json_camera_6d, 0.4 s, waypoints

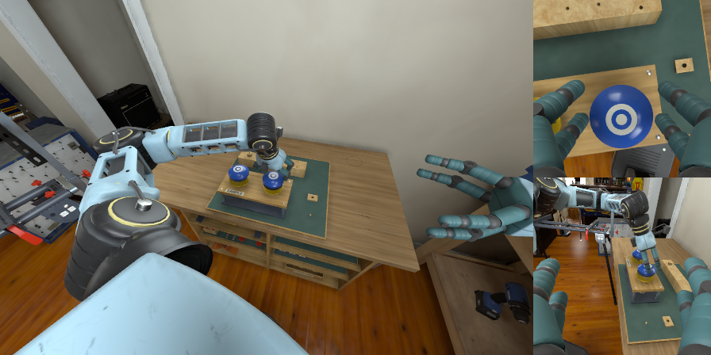R 289 27 303, -91 -16 38, 37 -72 58, 112, tips 19 -66 131, 19 66 131, -19 66 131, -19 -66 131. L 29 -27 607, 19 34 92, 91 29 -29, 67, tips 18 41 131, 19 -43 131, -19 -43 131, -19 43 131. Camera 610, 0 -69 -73
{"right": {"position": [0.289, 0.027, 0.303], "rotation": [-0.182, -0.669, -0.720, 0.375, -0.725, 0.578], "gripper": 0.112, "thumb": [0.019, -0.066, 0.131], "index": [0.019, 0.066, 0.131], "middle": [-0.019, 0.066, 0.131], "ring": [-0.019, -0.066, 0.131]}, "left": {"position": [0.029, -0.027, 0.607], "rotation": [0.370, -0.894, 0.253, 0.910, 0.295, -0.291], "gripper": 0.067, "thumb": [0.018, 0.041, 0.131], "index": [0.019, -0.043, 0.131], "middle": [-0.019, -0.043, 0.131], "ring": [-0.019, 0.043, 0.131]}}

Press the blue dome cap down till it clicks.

{"right": {"position": [0.288, 0.027, 0.303], "rotation": [-0.182, -0.668, -0.721, 0.375, -0.725, 0.577], "gripper": 0.112, "thumb": [0.019, -0.066, 0.131], "index": [0.019, 0.066, 0.131], "middle": [-0.019, 0.066, 0.131], "ring": [-0.019, -0.066, 0.131]}, "left": {"position": [0.030, -0.033, 0.601], "rotation": [0.370, -0.894, 0.253, 0.910, 0.295, -0.290], "gripper": 0.035, "thumb": [0.018, 0.023, 0.131], "index": [0.019, -0.025, 0.131], "middle": [-0.019, -0.025, 0.131], "ring": [-0.019, 0.025, 0.131]}}
